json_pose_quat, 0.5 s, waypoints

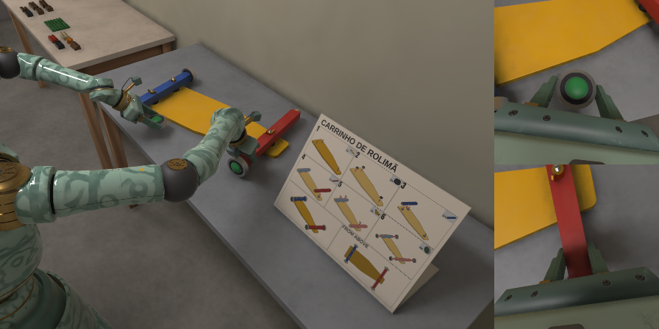R 714 -322 847, 45 2 -89, 4 -100 0, 37. L 658 39 857, 59 -39 -71, -55 -83 0, 67. Base. Camera -21 -888 1648, 59 45 -67, 62 -79 1
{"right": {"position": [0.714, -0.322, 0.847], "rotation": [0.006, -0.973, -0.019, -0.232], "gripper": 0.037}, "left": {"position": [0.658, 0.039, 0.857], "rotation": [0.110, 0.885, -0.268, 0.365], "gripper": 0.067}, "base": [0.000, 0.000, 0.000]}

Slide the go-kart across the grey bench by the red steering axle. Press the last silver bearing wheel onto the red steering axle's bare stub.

{"right": {"position": [0.714, -0.323, 0.847], "rotation": [0.002, -0.972, -0.019, -0.233], "gripper": 0.000}, "left": {"position": [0.658, 0.039, 0.908], "rotation": [0.111, 0.884, -0.268, 0.365], "gripper": 0.057}, "base": [0.000, 0.000, 0.001]}
